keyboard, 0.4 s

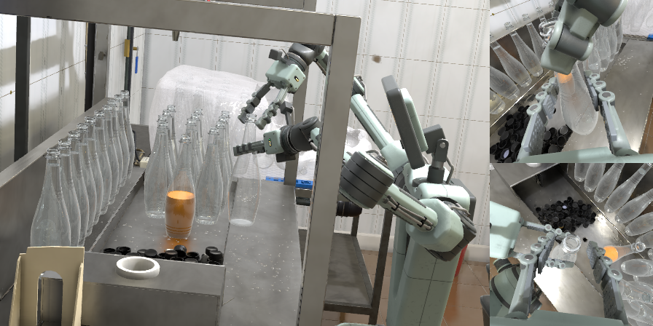R 54 344 1803, -51 77 -39, -61 0 79, 58. L 49 423 1798, -57 37 73, 79 0 61, 45. Camera 1494, 2 25 97, 100 -9 0

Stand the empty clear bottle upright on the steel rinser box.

R> d29 r44 w31 L> a2 r3 s9 q1 x2
